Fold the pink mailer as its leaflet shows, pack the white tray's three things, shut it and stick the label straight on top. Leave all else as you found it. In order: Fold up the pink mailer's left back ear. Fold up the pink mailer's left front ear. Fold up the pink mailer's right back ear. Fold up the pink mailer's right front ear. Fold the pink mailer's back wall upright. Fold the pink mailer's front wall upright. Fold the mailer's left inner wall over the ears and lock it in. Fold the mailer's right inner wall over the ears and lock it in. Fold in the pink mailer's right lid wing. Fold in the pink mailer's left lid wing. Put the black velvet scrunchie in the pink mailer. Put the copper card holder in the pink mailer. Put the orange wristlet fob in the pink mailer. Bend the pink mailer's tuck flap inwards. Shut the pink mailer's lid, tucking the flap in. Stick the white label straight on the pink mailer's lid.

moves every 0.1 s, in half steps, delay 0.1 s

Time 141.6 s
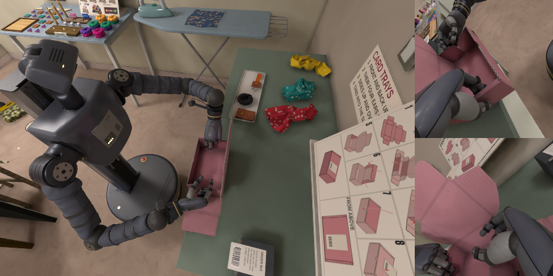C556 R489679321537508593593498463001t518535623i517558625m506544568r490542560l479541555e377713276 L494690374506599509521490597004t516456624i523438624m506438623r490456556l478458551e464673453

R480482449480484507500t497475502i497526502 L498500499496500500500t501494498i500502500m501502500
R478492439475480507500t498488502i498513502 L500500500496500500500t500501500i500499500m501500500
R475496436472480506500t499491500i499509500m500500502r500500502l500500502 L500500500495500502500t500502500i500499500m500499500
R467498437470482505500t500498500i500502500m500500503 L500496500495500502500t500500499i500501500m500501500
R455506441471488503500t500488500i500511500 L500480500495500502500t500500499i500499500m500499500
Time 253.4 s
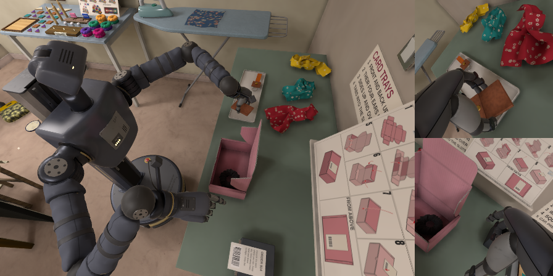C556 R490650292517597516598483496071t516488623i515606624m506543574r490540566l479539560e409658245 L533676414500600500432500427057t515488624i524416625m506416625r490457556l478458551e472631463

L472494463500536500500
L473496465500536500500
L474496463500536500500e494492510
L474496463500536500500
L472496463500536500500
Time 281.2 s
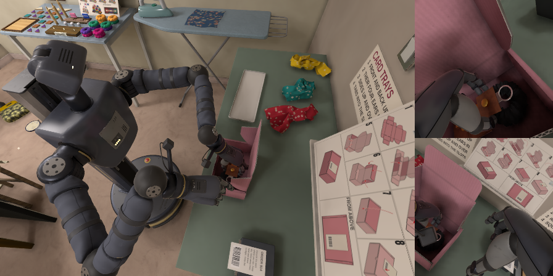C556 R499644302520597515598481494062t515495625i515599626m506543574r490540566l479539560e420654252 L517691338499600495403500524050t515485624i524421625m506419625r490458556l478459551e482637427

R529478536498504499500t500501499m500500501r500500501l500500501 L500500500t500505500i500496500m500496500r500500501
R529478536499504497500m500500501r500500501l500500501 Lt500509500i500493500m500493500r500502503l501502502
R529478536499502497500t500501499i500498499 L500492500t500507500m500495500r500502506l500502505
R529478534499502497500t500503500i500496500 L500454500t500503500r500501504
R529478534499504497500t500505500i500496500 L499416502498500499500t500501500r500500503
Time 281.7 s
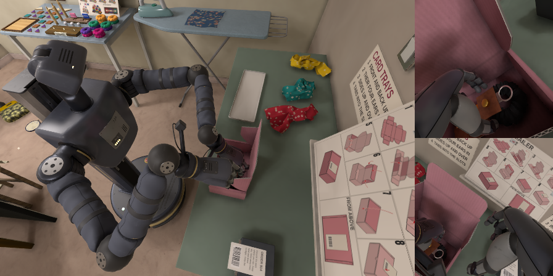C556 R507638312521597514598480492055t515499624i515593625m506544574r490540566l479539560e431648260 L517689338498600495403500524064t515493624i524414625m506414625r490460561l478461555e482637427

R527476535t500504500i500495500 L493416517488498504500i500499500m500499500r500500502l501500502
R527478535499502497500t500504500 L487440531477498508500t500501500i500498500r500500502e494486562
R531478536499502497500t500504500i500496500 L485470541470496509500m500499500r500500502l500500502e492504577
R531478536t500508500i500495500 L484490545466496510500t500502500m500498500r500500502l500500502
R529478536499504497500t500504500i500495500 L484502545466496510500i500499500r500500502
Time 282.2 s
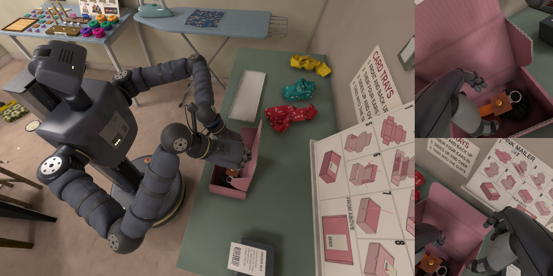C556 R515632321523597513597478490045t515505625i515587625m506544574r490540566l479539560e438642269 L514673344494597477402499522066t515494624i524412625m506413625r490459564l478461558e481632438

R529478536t500507500i500495500 L484504545466496510500t500502500i500498500m500498500r500500502l501500502
R529478536499502497500t500503500i500495500 L484502545465496512500
R529478534499502497500t500507500i500495500 L483502547465496512500t500502500m500498500
R529478534t500503500i500495500 L482504544465496512500i500499500m500499500
R529478534499504497500t500506500i500495500 L484504545466496510500t500502500i500499500m500498500
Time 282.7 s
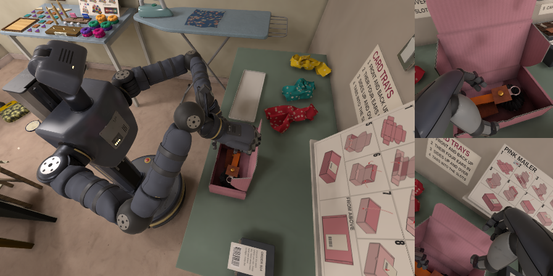C556 R524626331524596511597477488032t515514625i515579625m506544574r490540566l479539560e444636280 L509673355487583446402497518071t515496624i524410625m506410625r490459566l479461560e474642462

R529484534498504499500t500503500i500495500 L485506552466496510500i500499500m500499500
R529490536499504502500t500504500i499495500 L489508563466496510500e436520582
R531498534498506504500t500504500i499495500 L509510579477498508500e435506575
R533504535496506505500t500505500i500495500 L531512582490498503500e447500556
R536510534495506507500t500505500i500495500 L564516544e493500508
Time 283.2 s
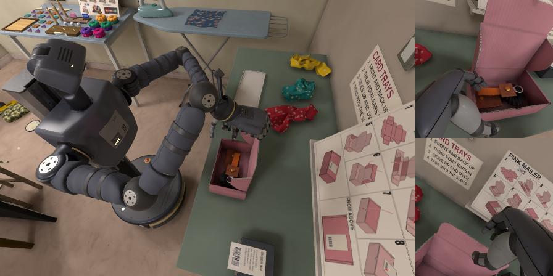C556 R532623340523597508596479484023t515520625i515571626m506543574r490540566l479539560e449628293 L508675372484565426402494516073t515498624i524409625m506409625r490459566l479461560e459649483

R535510531495508507500t500505500e505468561 L582518499
R523508518t500503499i500496499e503474536 L558512485
Rt500510498i501490498m500500498r500500498l500500498
R496498498t500502500i499500500m500501500r500500499l501500500
R496498498500500500500i500503501m500500501r500500501 L496498498500500500500
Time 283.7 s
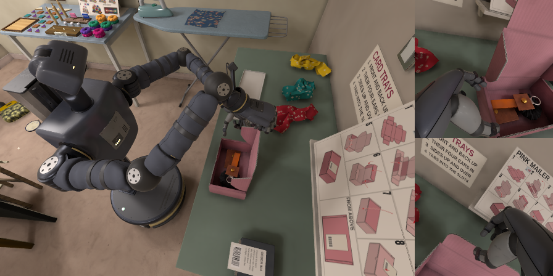C556 R538625346519598505596482481009t515529623i516562624m506543573r490540565l478539559e450623305 L521678374484564425401494516074t515498624i524409625m506409625r490459566l479461560e460649482

R500502500t500497501m500500501r500500501l500500501
R502502501i500502500
hold
hold
hold
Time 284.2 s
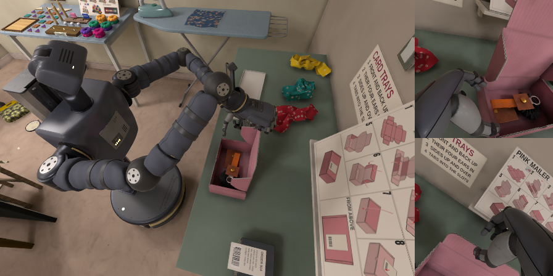C556 R538625346519598505597482481014t515527624i515567625m506544574r490540566l478539560e450623305 L521678374484564425402494516074t515498624i524409625m506409625r490459566l479461560e460649482

R500498500
hold
L498498499
R498500499
hold
R498508499t500503500i500498500 L500502500
R497522501501502498500t501509498i501493498m500500498r500500499l501500499e498506480 L497506497
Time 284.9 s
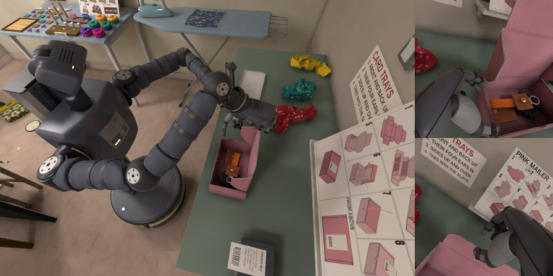C556 R538625346519598505597482481014t515527624i515567625m506544574r490540566l478539560e450623305 L520678374484564425402494516074t515498624i524409625m506409625r490459566l479461560e460649482

R496534500499504497500t500505500i500496500m499500500r500501500l501500500e496510472 L497508492
R496536498499504497500t499500500i500501500m500500501r500500501 L497508492
R496536498501504498500t500502500i500498500m500500501r500500499l500500499 L497508492
R496532500501504498500t500501500i500498500r500499500l499500500 L498508495
R495524502500504496500t500504500l500500501 L497508497
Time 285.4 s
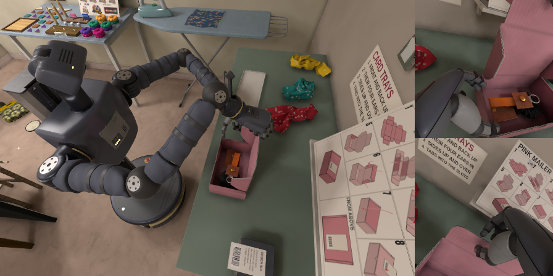C556 R537633346521598504595480478007t515532624i516564625m506544574r490540566l479539559e450627300 L520680372484564425402494516074t515498624i524409625m506409625r490459566l479461560e461650481

R493512501498502495500i500498501r500500501l500500501 L499510497
R493502501498500495500t500503500i500497500 L499514497
R493500501499500493500t500503500i500496500 L500516500
R493502501498500488500t500503500i500495500 L500518500t496499500
R490502503494500482500t499503500 L500520500t494499500
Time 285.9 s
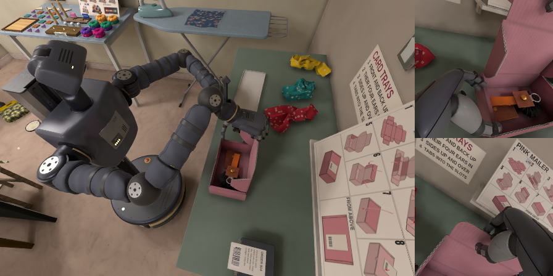C556 R535636346526596502594475476000t515536624i516559625m506544574r490540566l478539560e450630296 L520681372484564425402494516074t519499624i525409625m506409625r490459566l479461560e461651481

R486504503493500475500t500503500i501495500 Lt493498500i498499500
R483506504493500469500t500503500i501494500 Lt491498500
R483506504492500467500t500504500i500499500e490522466 Lt490498500i497499500
R483506504491500464500t501504499i501494498r500500499l500500499e490518468 Lt489498500
R485510505491500464500t501512496i502487495m500500497r500500497l501500497 Lt489498500i497499500
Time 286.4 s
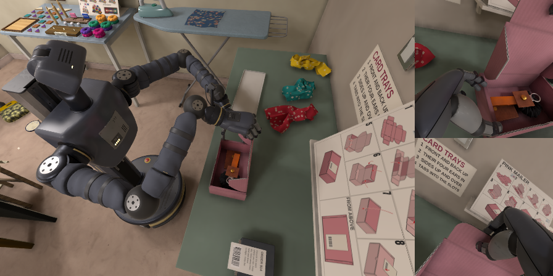C556 R531636347550587497584451479000t515538625i516556627m506544574r490540566l478539560e448636288 L520681372484563424402494517074t520498624i525409625m506409625r490459566l479461560e461651481

R486512503490500466500t502517493i503481492 Lt488498500
R490518503492500473500t502517493m500500497r500500497l501501497 Lt487498499
R498526499494500482500i503484493m500500497r500500497l501500497 Lt487498499
R514532497496500488500m500500497r500500497l500500498 Lt486498499i497499500
R533536492497500490500m500500497r500500497l500500498
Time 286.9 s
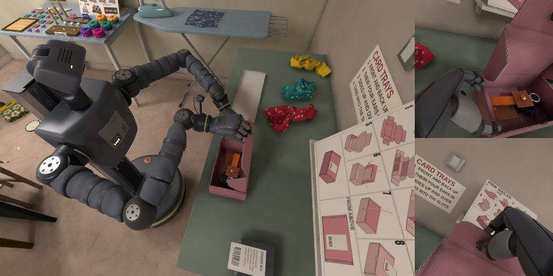C556 R528638348572569491567428483000t515541624i516554625m506544570r490540562l479540556e446642283 L519681372484563424402494517074t518497625i524408626m506409625r490459566l479461560e461651481

R544538488497500492500t501513495m500500497r500500497l500500498e501518503 Lt486499499i498501500
R548540487497500492500e501514503 Lt485499498
R548542487497500490500t501508497m500500497r500501498l500501498
R544546488496500490500 Lt484499498
R541550489496502490500m500500497r500501498 Li499501499
